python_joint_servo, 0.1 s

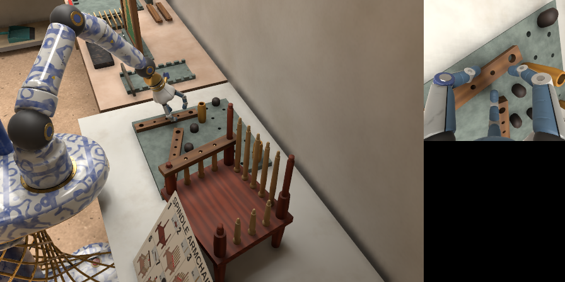R joints -60 55 -29 98 30 15 76, 539 299 67, 39 1 -92, 48 -85 20, 57, tips 0 -36 147, 31 18 147, -32 18 147. Torso joints 590. Base. Camera 222 -918 1064, 26 68 -68, 93 -37 -1
arm.servo_j([-1.039, 0.962, -0.511, 1.710, 0.531, 0.266, 1.318])
arm.gripper.move(0.057)
arm.move_thumb(0.000, -0.036, 0.147)
arm.move_index(0.031, 0.018, 0.147)
arm.move_middle(-0.032, 0.018, 0.147)
torso.move(0.590)
base.move(0.000, 0.000, 0.000)

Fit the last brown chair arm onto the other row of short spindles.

arm.servo_j([-1.028, 0.990, -0.494, 1.699, 0.539, 0.245, 1.318])
arm.move_middle(-0.031, 0.018, 0.147)
